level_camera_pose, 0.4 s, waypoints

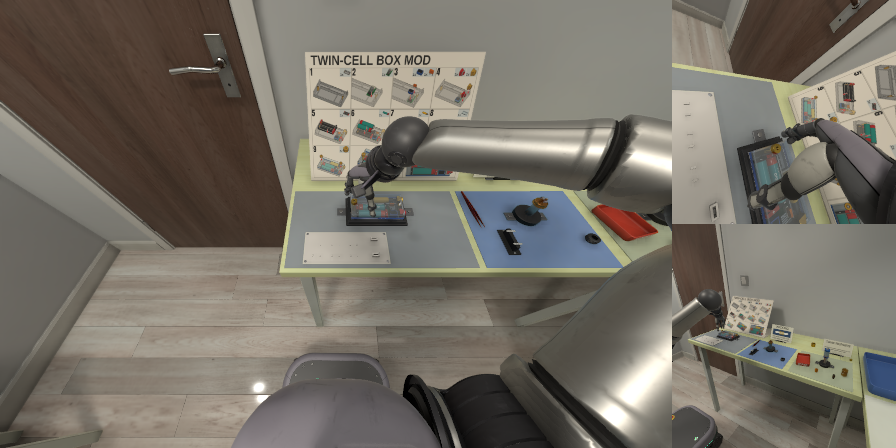R 55 387 340, 7 99 -13, -50 15 85, 79, tips 13 -7 104, 20 86 105, 6 85 105, -8 34 55. Base. Camera 456, 0 82 58, 100 0 0
R514597335507599487450515585079t500500500i500500500m500500500r500500500 B500500500

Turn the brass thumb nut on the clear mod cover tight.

R518596339522597499403522507080
